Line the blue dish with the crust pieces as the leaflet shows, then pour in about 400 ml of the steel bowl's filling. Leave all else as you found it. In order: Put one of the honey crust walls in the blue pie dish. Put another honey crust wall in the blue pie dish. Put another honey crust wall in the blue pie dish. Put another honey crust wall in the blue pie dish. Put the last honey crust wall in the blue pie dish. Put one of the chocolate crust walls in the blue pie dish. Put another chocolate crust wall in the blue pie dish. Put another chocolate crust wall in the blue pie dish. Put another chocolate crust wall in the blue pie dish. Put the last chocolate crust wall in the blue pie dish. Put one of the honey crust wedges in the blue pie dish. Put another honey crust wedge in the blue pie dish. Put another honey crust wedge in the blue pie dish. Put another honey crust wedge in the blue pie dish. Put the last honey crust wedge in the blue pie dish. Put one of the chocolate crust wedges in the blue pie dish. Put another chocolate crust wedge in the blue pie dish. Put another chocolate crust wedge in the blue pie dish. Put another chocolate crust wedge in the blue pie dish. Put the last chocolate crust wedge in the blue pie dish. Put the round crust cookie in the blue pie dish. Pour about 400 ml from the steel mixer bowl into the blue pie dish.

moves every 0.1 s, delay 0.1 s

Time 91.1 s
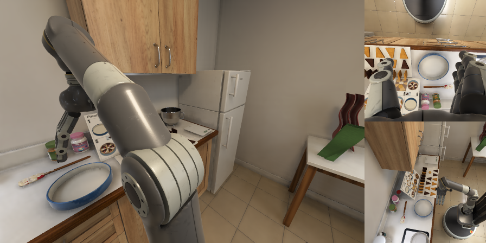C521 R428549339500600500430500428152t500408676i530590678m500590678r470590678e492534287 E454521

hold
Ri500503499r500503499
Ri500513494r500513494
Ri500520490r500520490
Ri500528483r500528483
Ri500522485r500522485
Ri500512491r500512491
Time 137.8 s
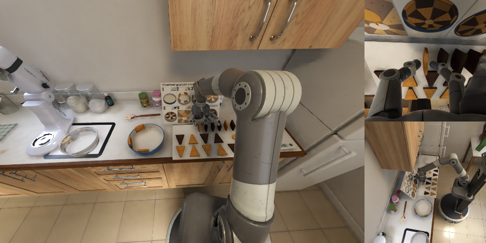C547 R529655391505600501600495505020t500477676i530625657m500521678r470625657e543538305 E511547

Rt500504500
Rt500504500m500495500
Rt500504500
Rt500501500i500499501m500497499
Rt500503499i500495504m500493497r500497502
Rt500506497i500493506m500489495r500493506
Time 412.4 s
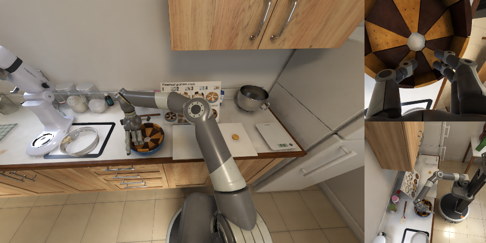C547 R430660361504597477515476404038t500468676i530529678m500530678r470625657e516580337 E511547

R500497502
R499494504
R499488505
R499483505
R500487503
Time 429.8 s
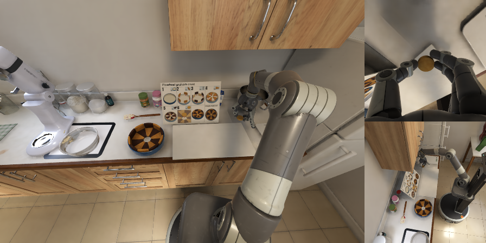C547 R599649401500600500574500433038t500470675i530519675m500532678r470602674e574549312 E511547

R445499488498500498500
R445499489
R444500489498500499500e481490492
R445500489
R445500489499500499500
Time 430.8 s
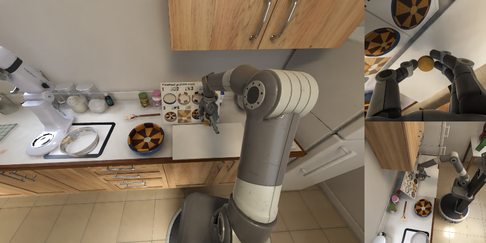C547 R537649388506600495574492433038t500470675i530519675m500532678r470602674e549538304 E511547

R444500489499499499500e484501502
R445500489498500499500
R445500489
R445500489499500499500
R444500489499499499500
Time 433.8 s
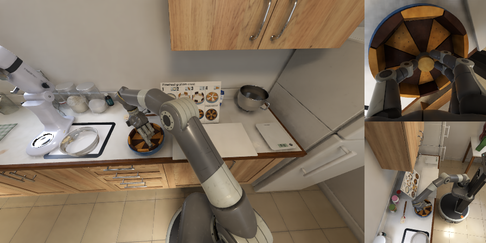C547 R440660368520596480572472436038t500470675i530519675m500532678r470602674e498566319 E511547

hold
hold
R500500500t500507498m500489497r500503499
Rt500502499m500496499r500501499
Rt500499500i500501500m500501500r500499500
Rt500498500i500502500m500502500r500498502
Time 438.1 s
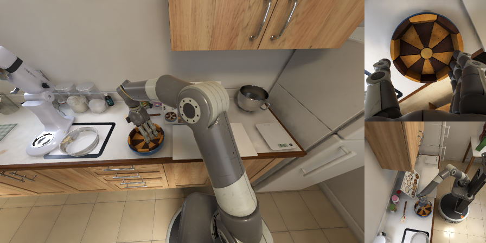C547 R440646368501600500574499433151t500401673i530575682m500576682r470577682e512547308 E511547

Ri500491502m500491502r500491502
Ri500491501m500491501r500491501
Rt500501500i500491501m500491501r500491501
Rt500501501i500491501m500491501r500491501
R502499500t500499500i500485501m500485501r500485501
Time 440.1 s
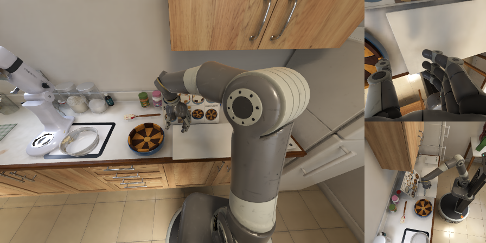C547 R504633366528596496595472486077t500399672i530499674m500500674r470501674e534531291 E511547

R548490503500487493500t500499500i500492494m500491494r500489493
R547490505500487492500t500499500i500494495m500493495r500491494
R547491507500487492500i500497496m500496496r500494495
R547491509500487493500t500501500i500497496m500497496r500497495
R547490510501488493500t500502501i500497496m500498496r500498496
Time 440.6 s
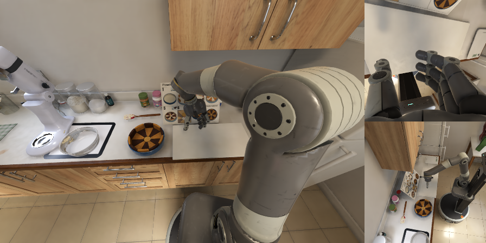C547 R531628368540591504591460510066t500397671i530487665m500487665r470486664e539527281 E511547

R546491512502488493500t500501500i500498496m500498496r500498496
R546491514502487493500t500499500i500498496m500498496r500498496
R545491515502487494500i500498496m500498496r500498496
R545492517503488494500i500498496m500498496r500498496
R544492519503488494500t500501501i500498496m500498496r500498496
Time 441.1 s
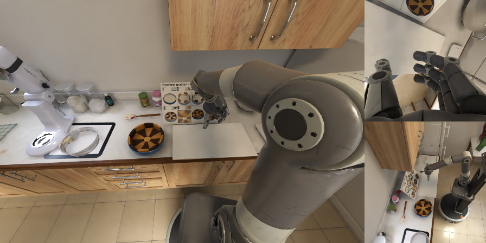C547 R557623376548586517580449530062t500397671i530483659m500483659r470482657e543525275 E511547

R543492522503488494500i500498496m500498496r500498496
R542492524504488495500i500498496m500498496r500498496
R541492525504488495500t500501500i500498496m500498496r500498496
R540492526504488495500t500501500i500498496m500498496r500499496
R539493528505489495500t500499500i500499496m500499496r500499496
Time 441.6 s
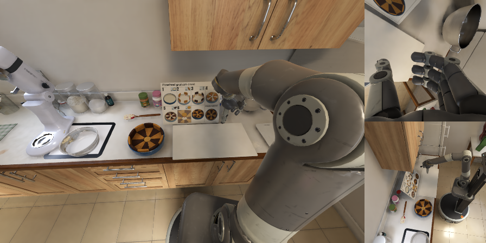C547 R581619388551579533566439544058t500399672i530480653m500480652r470479651e546525275 E511547

R538494531505489496500t500498499i500499496m500499496r500499496
R537494532505489496500i500499496m500499496r500499496
R536493534505489496500t500501500i500499496m500499496r500499496
R535493534505490496500t500501500i500499496m500499496r500499496
R533494534505490497500t500499500i500499496m500499496r500499496
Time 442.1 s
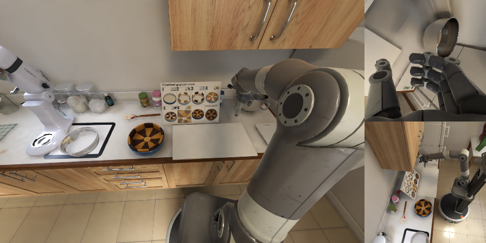C547 R602615406549572549550431552057t500398671i530478646m500478646r470478644e552527282 E511547

R530495534504491498500i500499496m500499496r500499496e522510518
R524496528504493498500i500499496m500499496r500499496
R517497521504495498500t500501501i500499496m500499496r500499496
R508498513503496499500i500499496m500500496r500500496
R504498507t500502501i500500496m500500496r500500496
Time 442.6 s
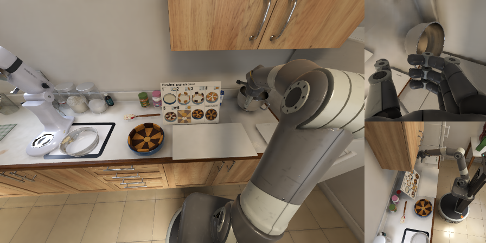C547 R617612422544567560539426554056t500397671i530477640m500477640r470476638e561532291 E511547

R502500503i500500496m500500496r500500496
Rt500502501i500500496m500500496r500500497
Ri500500496m500500497r500500498
Rm500500498
R501500501
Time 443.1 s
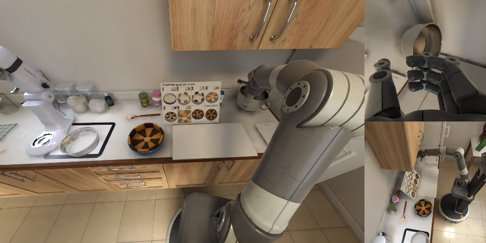C547 R618612424543566561538425554052t500400673i530476633m500476633r470476633e563533292 E511547

R504503506498500501500m500500499
R508507512496500503500
R514512518494500504500
R517515523493500505500
R517519524492500506500
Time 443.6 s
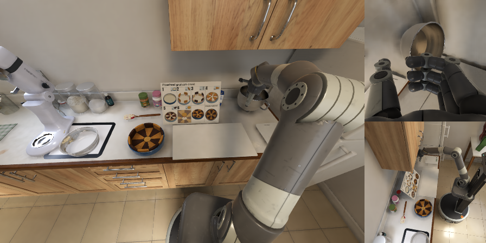C547 R623616430540572556542431559052t500401673i530476632m500476632r470476633e568537298 E511547

R516523522492499506500
R514526519493499505500
R512529516493500505500
R508531512493500505500
R505532508494500504500
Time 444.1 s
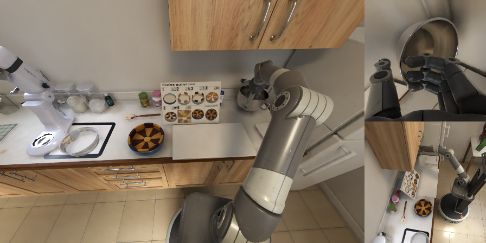C547 R630631440531584544548446569052t500401673i530476632m500476632r470476633e581555315 E511547

R502527503495500503500
R499522499496500503500
R498517497496500503500
R498515497495500503500
R498514497495500504500
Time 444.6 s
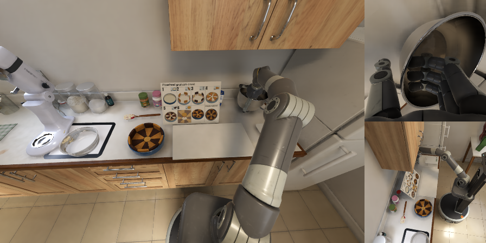C547 R630644441525590536552456574052t500401673i530476632m500476632r470476633e584566323 E511547

R498513497495500504500
R498508498i500498498r500500499
R498504499498500501500i500497497r500499498
R498502499i500497496r500498497
Ri500496496r500498497
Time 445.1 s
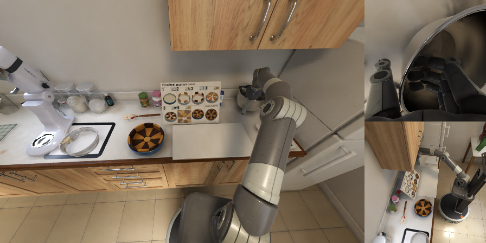C547 R630649440520593529554464577052t500401673i530477633m500476632r470477632e585572326 E511547

Ri500496496r500498497
Ri500497497r500498498
Rt500504502i500499499r500499500
Rt500492495i500501501r500500502
Rt500501500i500502502r500501503
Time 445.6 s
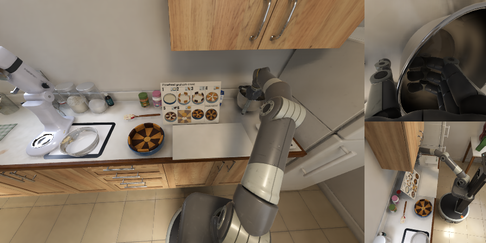C547 R630649440520593529554464577051t500402673i530474630m500476632r470475631e585572326 E511547

Rt500521509i500504503r500502504
Rt500521510i500504504r500502502
Rt500524509i500502502r500501500
Rt500525507i500499499r500500498
Rt500525506
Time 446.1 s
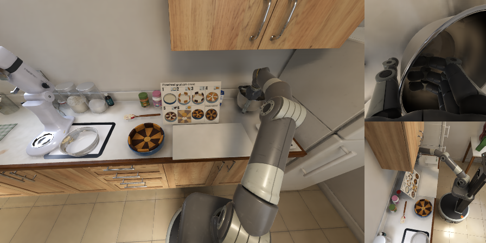C547 R630649440521593529553464577031t500421682i530478634m500476632r470477634e585572326 E511547

Rt500523505i500498498
Rt500523503
Rt500523502
Rt500523502i500496497r500497498
Ri500494495r500495496
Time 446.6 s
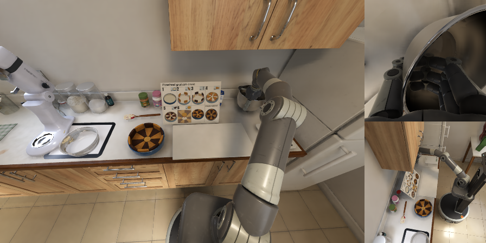C547 R629649440521593529554464576010t500443687i530479634m500476632r470479634e585572326 E511547

Rr500494495
R500497500502500498500r500494494
R500495500504500497500i500494493r500494492
R500491499506500496500
R499487498507500495500e498477483
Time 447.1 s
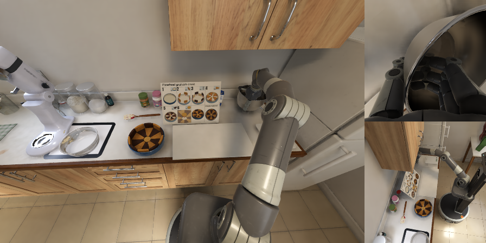C547 R629648440523592533553460575011t500441687i530479636m500476632r470479636e585569324 E511547

R499481498506500495500e498481486
R499477499504500497500e496486490
R499480500i500496493r500495492
R499482499502500498500i500494491r500494491
R500487499m500499499
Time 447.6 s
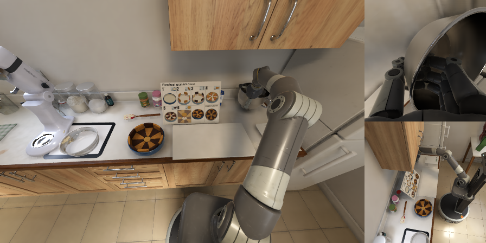C547 R629641439526589538551454572015t500439687i530480637m500477633r470480638e584562319 E511547

R500491499m500498498
R499495499
Rm500497497
R499495499502500498500
hold
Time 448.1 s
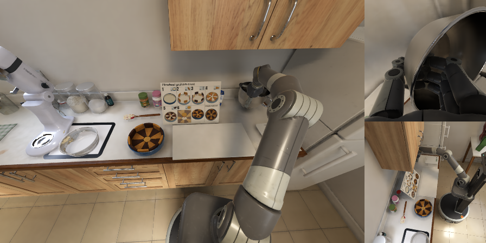C547 R629639439527588538551453572014t500439687i530479637m500476633r470480638e583561319 E511547

hold
hold
Ri500496493m500500499r500494492
Ri500494491r500494491
R500494499
Rm500499498
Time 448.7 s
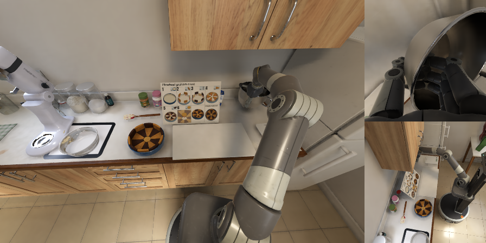C547 R629639439527588538551453572015t500439687i530479637m500477633r470480638e583561319 E511547

Rm500498497
hold
hold
R494495492
R488493484502501499500
R481490476502502499500
